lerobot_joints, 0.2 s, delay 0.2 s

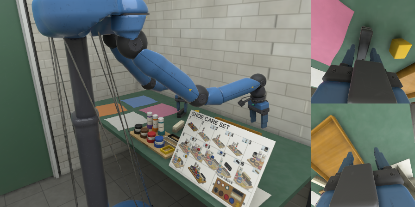R joints 0 43 59 0 -92 0, 712 -219 182, 17 0 -98, 0 -100 0, 64. L joints 22 32 55 0 -87 20, 580 415 45, 0 0 -100, 67 -74 0, 48. Torso joints 747. Base. Camera -115 -1063 680, 29 90 -33, 95 -32 -3
{"right_j1.pos": 0.3, "right_j2.pos": 43.2, "right_j3.pos": 58.8, "right_j4.pos": 0.2, "right_j5.pos": -92.1, "right_j6.pos": -0.1, "right_grip.pos": 68, "left_j1.pos": 21.6, "left_j2.pos": 31.9, "left_j3.pos": 55.0, "left_j4.pos": -0.2, "left_j5.pos": -86.9, "left_j6.pos": 20.3, "left_grip.pos": 51, "t1.pos": 746.8, "forward.pos": 0.0, "left.pos": 0.0, "turn_left.pos": 0.0}

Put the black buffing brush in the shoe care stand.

{"right_j1.pos": 0.3, "right_j2.pos": 43.2, "right_j3.pos": 58.9, "right_j4.pos": 0.2, "right_j5.pos": -92.1, "right_j6.pos": -0.1, "right_grip.pos": 68, "left_j1.pos": 21.6, "left_j2.pos": 32.3, "left_j3.pos": 52.3, "left_j4.pos": -0.2, "left_j5.pos": -84.5, "left_j6.pos": 20.3, "left_grip.pos": 51, "t1.pos": 746.8, "forward.pos": 0.0, "left.pos": 0.0, "turn_left.pos": 0.0}
